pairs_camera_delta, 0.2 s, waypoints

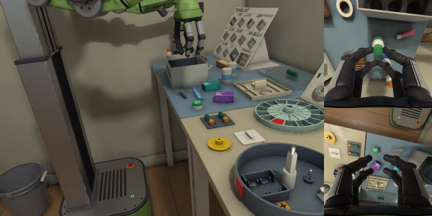R 87 -182 741, 11 90 42, -37 -35 86, 24, tips 18 -20 147, 18 20 147, -18 20 147, -18 -19 146. L 115 -328 1281, 11 90 42, -98 16 -9, 17, tips 19 16 146, 18 -16 146, -18 -6 147, -18 4 146. Base. Camera 1147, -11 -90 -41

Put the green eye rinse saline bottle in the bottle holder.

R: position x=+0 y=+0 z=+0 rotation rx=+0.1 ry=+0.0 rz=-0.1 grip=+1 thumb thumb_x=+0 thumb_y=-1 thumb_z=+0 index index_x=+0 index_y=+0 index_z=+0 middle middle_x=+0 middle_y=+0 middle_z=+0 ring ring_x=+0 ring_y=+0 ring_z=+0 | L: position x=-12 y=-13 z=-46 rotation rx=+0.2 ry=+1.3 rz=+0.7 grip=-15 thumb thumb_x=+0 thumb_y=-10 thumb_z=-4 index index_x=+0 index_y=+15 index_z=-6 middle middle_x=+0 middle_y=+16 middle_z=-8 ring ring_x=+0 ring_y=-17 ring_z=-9 | base forward=+0 left=+0 turn_left=+0.0
